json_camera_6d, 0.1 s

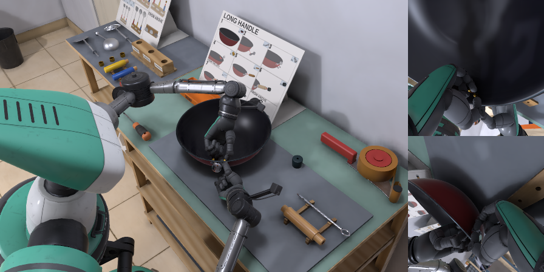R 60 83 1180, -41 -78 48, 19 44 88, 0, tips 18 36 106, 20 55 108, 6 45 63, -10 43 56, -22 42 51. L 60 81 1179, 0 91 -42, 45 -37 -81, 4, tips 18 -33 106, 18 -61 108, 7 -43 74, -10 -40 66, -22 -39 59. Base. Camera 952, -8 -73 -68
{"right": {"position": [0.060, 0.083, 1.180], "rotation": [0.895, -0.446, 0.034, 0.186, 0.440, 0.878], "gripper": 0.000, "thumb": [0.018, 0.036, 0.106], "index": [0.020, 0.055, 0.108], "middle": [0.006, 0.045, 0.063], "ring": [-0.010, 0.043, 0.056], "little": [-0.022, 0.042, 0.051]}, "left": {"position": [0.060, 0.081, 1.179], "rotation": [0.894, 0.185, 0.407, 0.447, -0.372, -0.814], "gripper": 0.004, "thumb": [0.018, -0.033, 0.106], "index": [0.018, -0.061, 0.108], "middle": [0.007, -0.043, 0.074], "ring": [-0.010, -0.040, 0.066], "little": [-0.022, -0.039, 0.059]}, "base": [0.000, 0.000, 0.000]}

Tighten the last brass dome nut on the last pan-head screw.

{"right": {"position": [0.060, 0.083, 1.180], "rotation": [0.894, -0.446, 0.034, 0.186, 0.440, 0.878], "gripper": 0.000, "thumb": [0.020, 0.044, 0.102], "index": [0.021, 0.047, 0.104], "middle": [0.006, 0.045, 0.063], "ring": [-0.010, 0.043, 0.056], "little": [-0.021, 0.042, 0.051]}, "left": {"position": [0.060, 0.081, 1.179], "rotation": [0.895, 0.186, 0.405, 0.445, -0.374, -0.813], "gripper": 0.000, "thumb": [0.017, -0.038, 0.106], "index": [0.018, -0.056, 0.108], "middle": [0.007, -0.043, 0.074], "ring": [-0.010, -0.040, 0.066], "little": [-0.022, -0.039, 0.059]}, "base": [0.000, 0.000, 0.000]}
